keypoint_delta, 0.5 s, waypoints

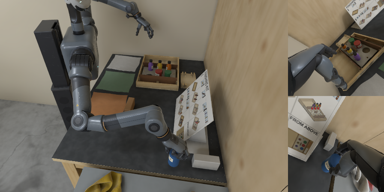R 151 753 494, -1 100 1, 95 1 -31, 44, tips 17 17 123, 26 77 124, 6 77 124, -13 42 57. L 7 583 1439, 0 100 -1, -93 0 36, 96, tips 17 13 122, 29 -105 124, 6 -107 124, -13 -40 67. Base. Camera 1679, 1 64 77, 100 -1 0

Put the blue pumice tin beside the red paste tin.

R491430531513500491487499509t502522496i499488498m500489497r500499501 L501500500498499501498501501t500500500i500499500m500500500r500500500 B500500500
